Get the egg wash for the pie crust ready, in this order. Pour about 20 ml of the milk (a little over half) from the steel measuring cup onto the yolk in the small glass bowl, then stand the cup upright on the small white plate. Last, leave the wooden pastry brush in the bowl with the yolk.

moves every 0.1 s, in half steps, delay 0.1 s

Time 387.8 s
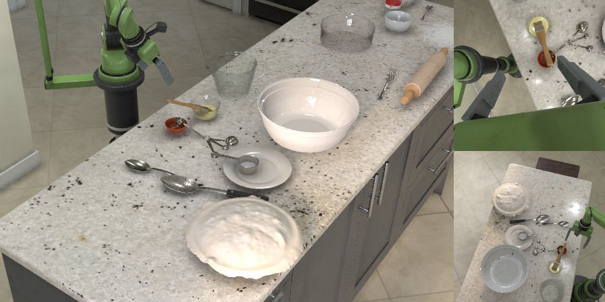C537 R456759680532589532570500429104

hold
hold
hold
hold
hold
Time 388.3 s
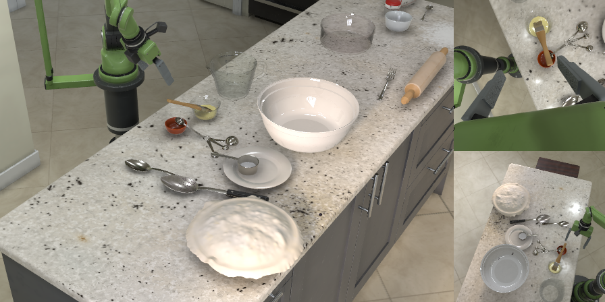C537 R456760680532589532570500429104

hold
hold
hold
hold
hold
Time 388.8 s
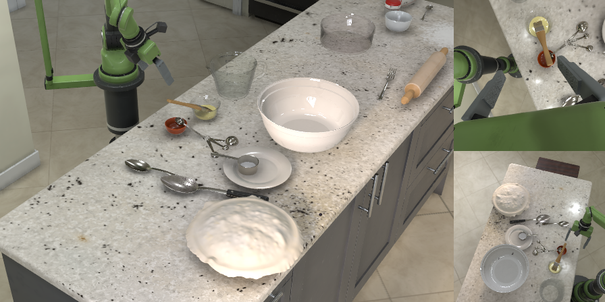C537 R456760680532589532570500429104

hold
hold
hold
hold
hold
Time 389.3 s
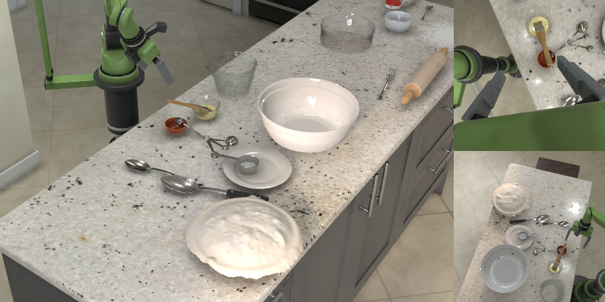C537 R456760680532589532570500429104

done
